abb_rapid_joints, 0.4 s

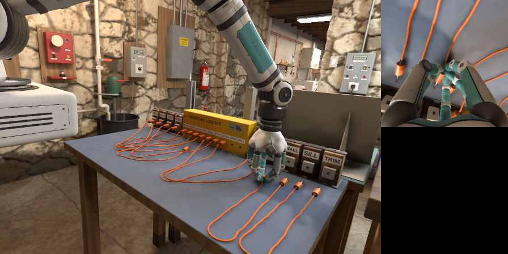R joints 26 56 80 0 43 -89, 624 -269 775, 1 0 -100, 45 89 0, 9, tips 0 -12 145, 14 -3 145, 5 7 142, -6 16 146, -15 -8 147. Torso joints 664. Base. Camera 4 -519 1074, 72 65 -24, 68 -74 6
MoveAbsJ [25.6,56.3,80.3,0.3,42.8,-89.0], vmax, fine, tool0;
g_MoveTo 9.2;
Set_thumb [0.0,-11.9,144.7];
Set_index [13.6,-3.4,145.3];
Set_middle [4.7,6.9,142.4];
Set_ring [-6.0,16.4,146.5];
Set_little [-15.5,-7.7,146.7];
Set_torso [663.8];
Set_base [0.0,0.0,0.0];

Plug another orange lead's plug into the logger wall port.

MoveAbsJ [25.5,55.0,80.8,0.2,43.9,-88.9], vmax, fine, tool0;
g_MoveTo 0.0;
Set_thumb [0.0,-8.8,142.8];
Set_index [6.0,-1.5,141.2];
Set_middle [3.6,5.0,141.6];
Set_ring [-3.8,5.0,141.8];
Set_little [-4.1,-1.0,140.7];
Set_base [-0.1,0.0,0.0];
